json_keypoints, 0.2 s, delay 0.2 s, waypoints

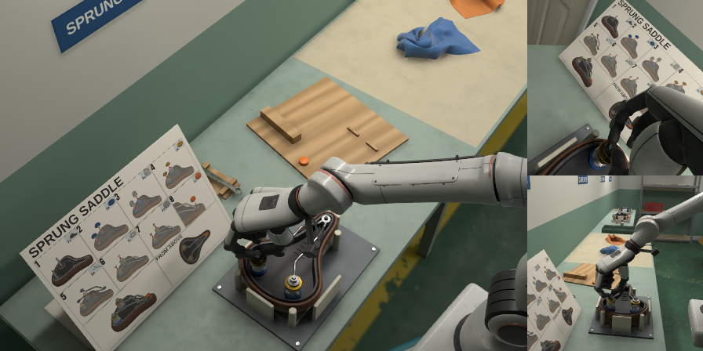R 522 245 118, 3 2 -100, 88 47 3, 0, tips 17 53 155, 33 78 157, 9 63 105, -14 58 94, -30 56 85. Base. Camera 9 748 1256, 44 -45 -77, -72 -70 -1
{"arm": {"points": [518.7, 242.5, 238.3, 513.3, 240.0, 118.0, 530.9, 249.5, 118.7], "thumb": [16.7, 53.1, 154.8], "index": [33.2, 78.1, 157.4], "middle": [9.4, 63.0, 105.2], "ring": [-13.6, 57.9, 94.0], "little": [-30.2, 56.3, 85.0]}, "base": [0.0, 0.0, 0.000]}

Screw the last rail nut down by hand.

{"arm": {"points": [517.8, 243.0, 237.2, 513.0, 240.6, 116.9, 530.6, 250.1, 117.7], "thumb": [26.9, 54.5, 153.3], "index": [26.5, 77.0, 156.2], "middle": [9.4, 63.0, 106.2], "ring": [-13.7, 57.8, 92.9], "little": [-29.6, 56.4, 84.5]}, "base": [-0.2, 0.1, 0.000]}
